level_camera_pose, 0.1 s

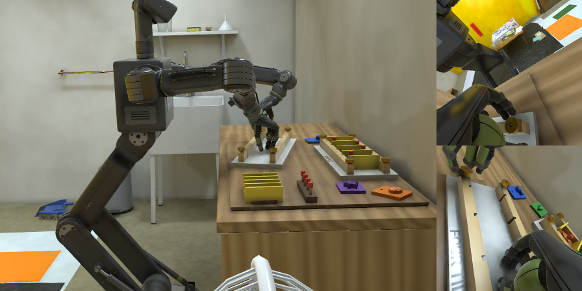R 164 400 1834, 0 100 3, 83 -1 55, 18, tips 14 29 125, 23 63 125, 6 62 125, -10 41 66, -22 39 60. L 171 368 2061, 0 100 0, 99 0 16, 45, tips 20 -10 125, 24 -70 126, 7 -70 125, -10 -40 66, -22 -39 59. Base. Camera 445, -1 21 98, 100 3 0
R541600709500600503583499555018t500500500i500500500m500500500r500500500l500500500 L543592765500600500599500516045t500500500i500500500m500500500r500500500l500500500 B500500500

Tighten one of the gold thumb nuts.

R541603708500600503584498555020t500499501 L543592765500600500599500516032t495486499m500501500r500500499
